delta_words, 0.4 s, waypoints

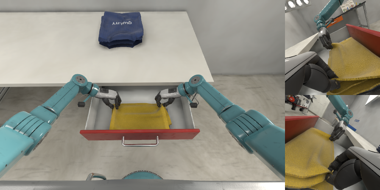R 103 642 365, -23 97 -11, -95 -20 23, 1, tips 16 41 123, 21 57 124, 4 56 123. L -141 636 349, 23 95 -22, -95 17 -27, 0, tips 14 -37 125, 18 -50 125, 4 -50 126. Base. Head 0 56. Camera 1352, 0 83 56, 100 0 0

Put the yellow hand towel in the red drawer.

R down 2 away 4 tipaway 1 tipright 1 close 1t500508496i499493497m500499499 L down 3 away 4 tipaway 2 tipleft 1 open 1t503479493i501514495m501507496 B500500500 E500499
